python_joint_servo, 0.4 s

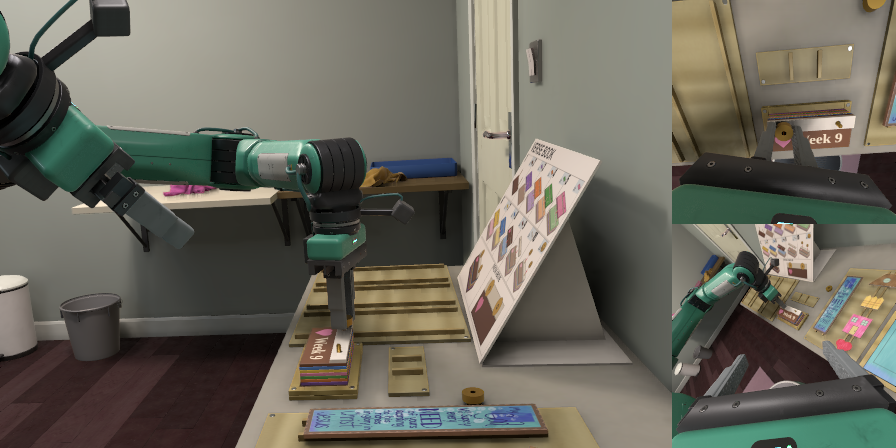R joints 56 33 -27 116 -89 87 18, 557 -89 283, 14 78 -60, 78 -47 -42, 110. L joints 78 45 -79 96 -99 92 45, 637 252 61, 1 0 -100, -8 -100 0, 25. Torso joints 545. Camera 870 -590 354, -26 95 -18, 96 26 -6
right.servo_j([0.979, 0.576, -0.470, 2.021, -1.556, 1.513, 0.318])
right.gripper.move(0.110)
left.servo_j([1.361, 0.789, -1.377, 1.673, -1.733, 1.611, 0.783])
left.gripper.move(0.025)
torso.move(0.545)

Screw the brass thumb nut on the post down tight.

left.servo_j([1.382, 0.795, -1.409, 1.676, -1.722, 1.592, -0.193])
left.gripper.move(0.019)
